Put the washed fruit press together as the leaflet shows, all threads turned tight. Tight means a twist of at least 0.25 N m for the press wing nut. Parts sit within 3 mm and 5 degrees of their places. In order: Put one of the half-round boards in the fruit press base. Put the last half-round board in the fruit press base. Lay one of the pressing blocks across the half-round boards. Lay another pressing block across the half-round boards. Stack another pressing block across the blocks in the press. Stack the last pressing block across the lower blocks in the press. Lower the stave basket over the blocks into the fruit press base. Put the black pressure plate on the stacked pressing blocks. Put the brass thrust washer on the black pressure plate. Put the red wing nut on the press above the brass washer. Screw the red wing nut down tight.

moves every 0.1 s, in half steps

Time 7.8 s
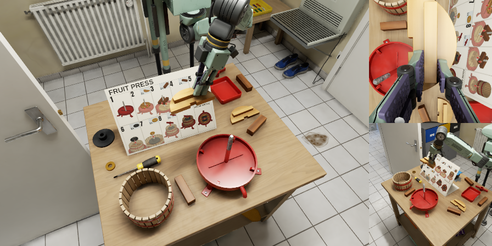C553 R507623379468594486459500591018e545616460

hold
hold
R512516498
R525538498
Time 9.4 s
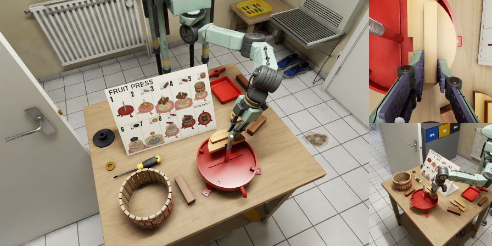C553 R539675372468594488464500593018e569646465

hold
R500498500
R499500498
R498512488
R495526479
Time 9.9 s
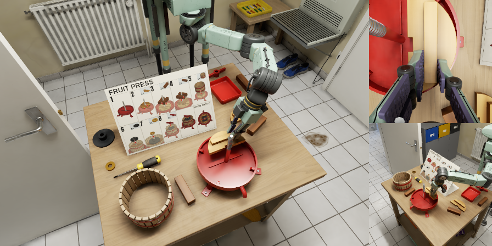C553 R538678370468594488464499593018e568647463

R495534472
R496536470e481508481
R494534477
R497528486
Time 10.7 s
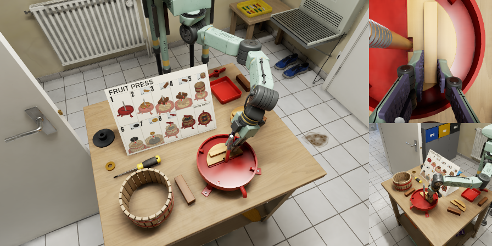C553 R538688365468594488464500593018e565651460

hold
R501500502
hold
R500498500
R500496500500500500511
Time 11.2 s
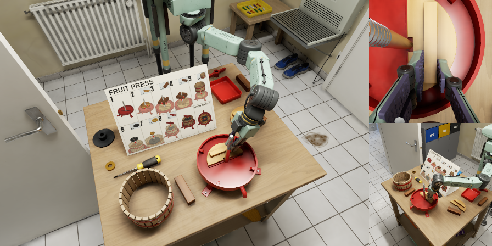C553 R538688365468594488464500593018e565651460

hold
R500498500
hold
R500494500500500500529
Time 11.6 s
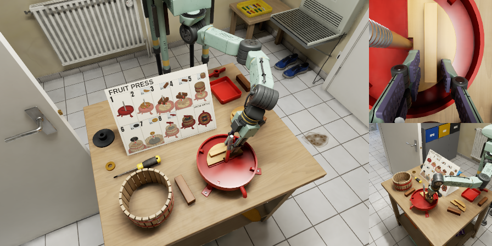C553 R538687365468594488464500593030e565651460

R500476500500498500500
R500452500500492500500
R499430504500470500500e507460515
R503420514500446500500e523450532
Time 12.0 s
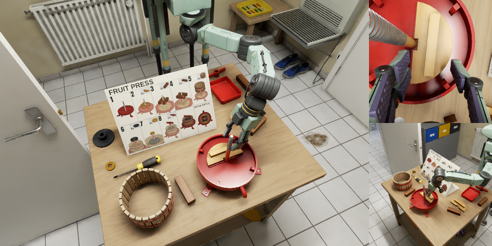C553 R538676365471594483449500586058e565646461

R506434530500434500500e541458552
R506460544500430500500e551470563
R507482552500430500500e549476566
R508490556501428502500e541470564
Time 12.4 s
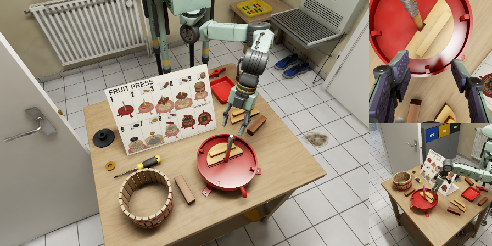C553 R539668375484594470413501549058e575638474

R508494556501428502500e531468559
R508496554503430501500e519464551
R505500553503432501500
R506506551503430501500e512488530
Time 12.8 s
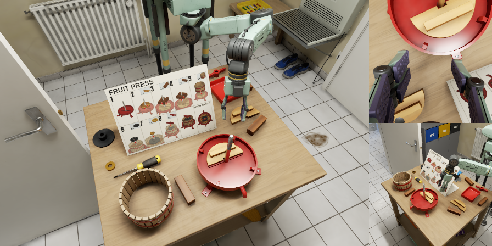C553 R541667387501594466400500499058e580631486

R506510551502428499500e507490521
R506514549500428500500e506500511
R507518546500428500500e503504503
R506524544501430502500
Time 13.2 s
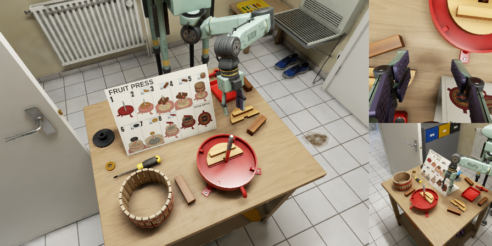C553 R542671398518594471415500448058e581631489

R504530543503428501500
R503534541503428501500
R503538539502430499500e489484491
R503542539500428500500
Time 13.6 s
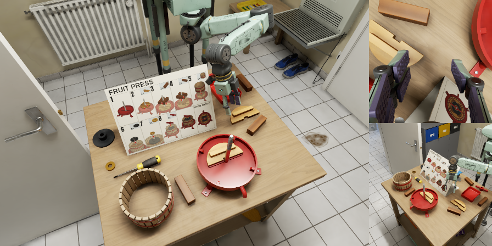C553 R543678407530594484453500412058e580628488

R504540537500430500500
R504540537501430502500e494502487
R509528533501430502500e493494492
R515512527500432500500
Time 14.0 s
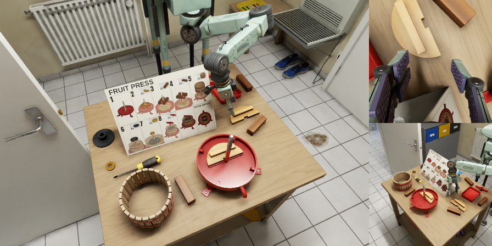C553 R544685414533594501505500400058e578627486

R517504520500438500500
R516502516502450499500
R512500511502464499500
R508500506500476500500
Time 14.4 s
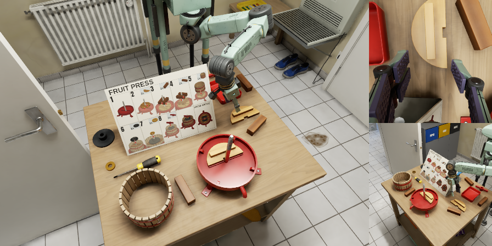C553 R547686417531594513538500407058e578627485

R503500503500488500500
hold
hold
R509524501498500501482e506506506
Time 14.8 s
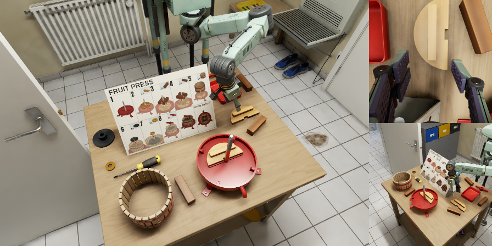C553 R548686417531594514541500409058e578627485

R520548504498500501474e514518510
R525564506e518528511
R522566508e516528509
R517552507
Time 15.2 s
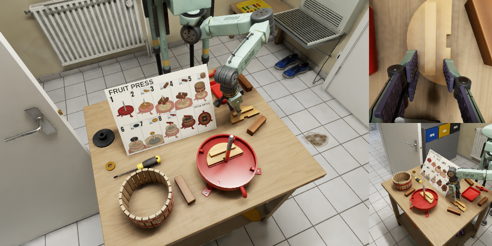C553 R553700419530594514541500409032e581632487

R510532505500500500475
R505514503
hold
hold
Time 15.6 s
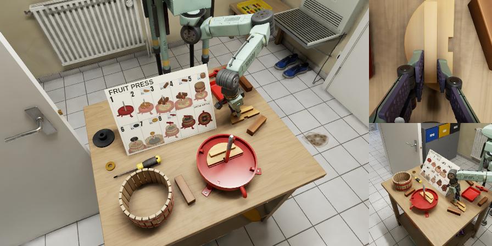C553 R554703419530594514541500409018e582634487

hold
hold
R500498500
R498496501
hold
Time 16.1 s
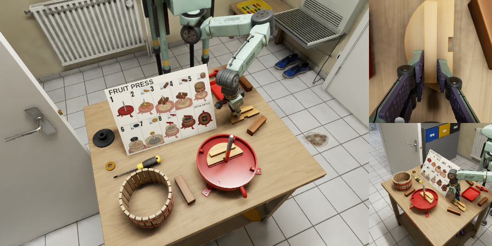C553 R553702419530594514541500409018e582634488

hold
hold
R500484500
R504466499500504500500
R521440495500520500500
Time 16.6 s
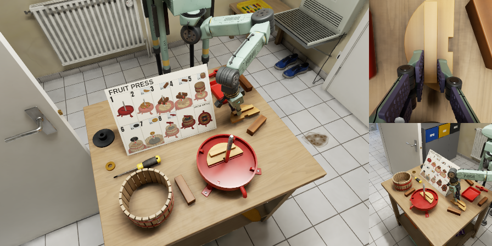C553 R554699419530594513540500408018e582633488

R539418491500538500500
R558404489500552500500e505462547
R569398485499562498500e508464554
R573398484499566498500e510474554
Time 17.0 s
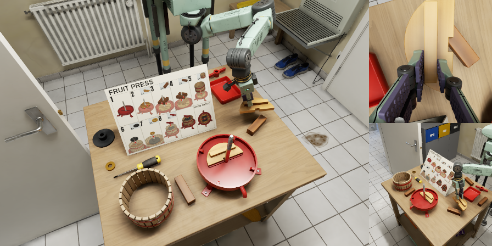C553 R565679417533595501505500400018e583626498

R573398484501568497500e508482550
R571400487501568497500e506488542
R570400487501568497500e505492534
R570400487500568500500e504492524
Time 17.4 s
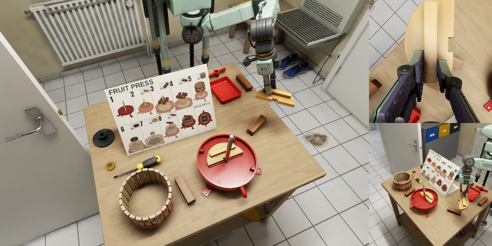C553 R581657414529594485455500411018e585623507

R570398489500568500500e501492515
R570398489499568498500e494490502
R568400490499568496500e489486487
R558412491499558496500e483482476
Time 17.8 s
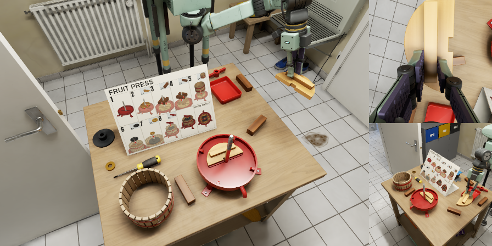C553 R596635411518595473417499444018e584621507

R548426492499548498500e480480471
R540448493499538498500
R527472493499524498500
R513490496499512496500
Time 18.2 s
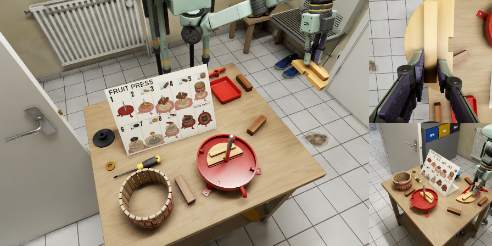C553 R605623410509594468405499469018e580618501

R504496499
hold
hold
hold
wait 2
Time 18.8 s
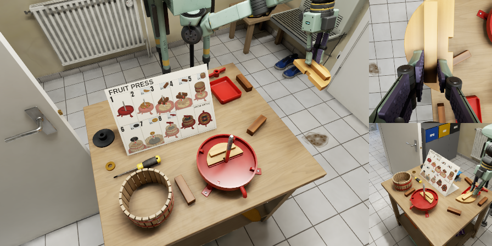C553 R605623410510594468404500471018e580618501

R500500500 B499503497
B498508494
B498513491
B498517488
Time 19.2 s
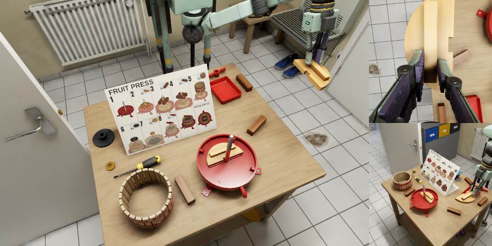C553 R605623410509594468404500473018e581618501

B497521485
B497524482
B496527480
B496531477
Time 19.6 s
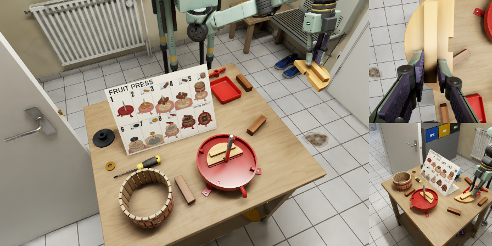C553 R605623408508594467402500478018e586618501

B496534475
B495537473
B495539472
B495540471
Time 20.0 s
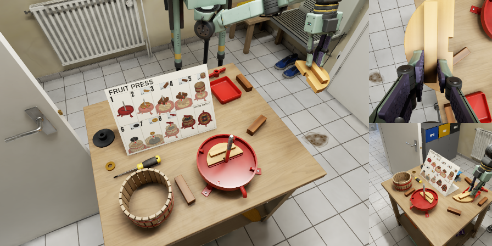C553 R605623407505594467401500487018e594618500

B495541470
B495542469
B495544467
B495544468
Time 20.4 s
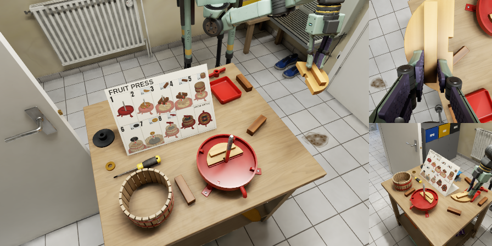C553 R605623404502594466400500496018e602618499

B494544468
B494543468
B495543468
B495543469
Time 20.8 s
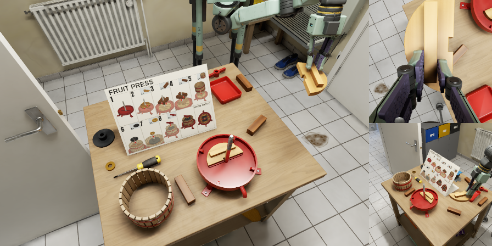C553 R604623403498594466400500506018e611618497

B495540471
B495538472
B495536474
B496532476
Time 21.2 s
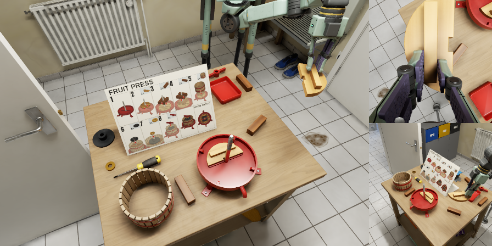C553 R604623401496594467401500514018e618618494

B496530478
B497526481
B497523483
B497519486
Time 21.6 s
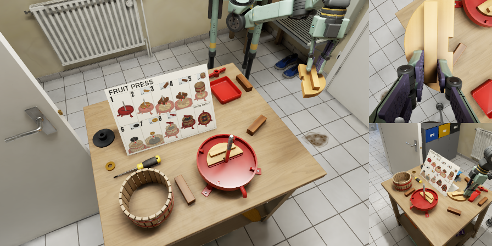C553 R603623400494594467402500520018e623618492

B498515489
B498511492
B499507495
hold
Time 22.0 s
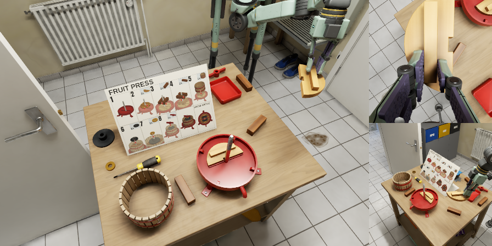C553 R603623399493594467402500522018e625618491

B501502498
B502505495
B503511491
B504515488
